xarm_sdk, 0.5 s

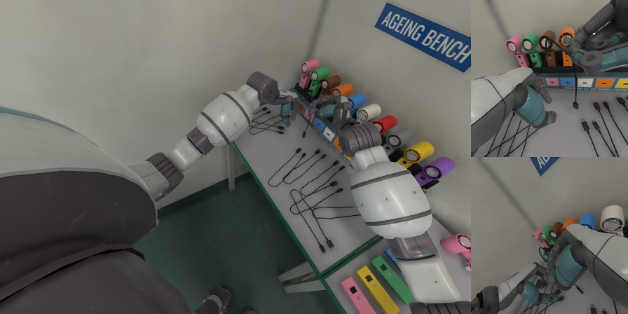R 763 121 226, 23 88 -43, 97 -25 0, 0, tips 24 47 134, 28 63 136, 9 56 79. L 765 184 110, 1 -34 -94, -100 4 -2, 12, tips 21 -35 153, 23 -81 155, 9 -54 93. Base. Camera 108 39 743, 48 31 -82, 54 -84 0
right.set_servo_cartesian([762.9, 121.5, 226.0, 179.9, -64.8, 75.5])
right.set_gripper_position(0)
right.move_thumb(23.9, 47.3, 133.8)
right.move_index(28.0, 62.8, 135.6)
right.move_middle(8.7, 55.7, 78.5)
left.set_servo_cartesian([764.8, 183.6, 109.9, -178.6, -20.1, -92.7])
left.set_gripper_position(83)
left.move_thumb(21.2, -35.5, 152.9)
left.move_index(23.3, -80.6, 154.6)
left.move_middle(8.8, -54.3, 93.0)
base.move(0.0, 0.0, 0.0)

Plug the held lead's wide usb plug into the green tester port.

right.set_servo_cartesian([775.1, 146.3, 226.0, 179.7, -64.9, 87.4])
right.set_gripper_position(3)
right.move_thumb(25.0, 57.0, 128.7)
right.move_index(30.1, 53.1, 129.4)
right.move_middle(8.7, 55.4, 78.8)
left.set_gripper_position(84)
left.move_thumb(21.1, -35.3, 152.9)
left.move_index(22.6, -80.6, 154.2)
left.move_middle(8.0, -54.8, 93.2)
